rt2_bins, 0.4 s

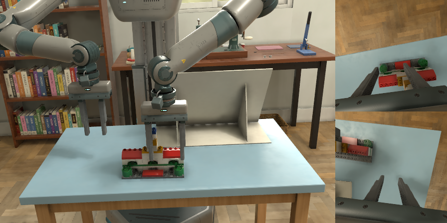R 510 -92 109, 0 0 -100, 13 -99 0, 46. L 603 162 78, 0 0 -100, 13 -99 0, 80. Base. Camera 1476 335 557, -92 -17 -36, -17 98 -5

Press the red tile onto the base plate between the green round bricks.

0 128 128 128 128 128 128 163 93 177 160 128 128 128 96 128 128 128
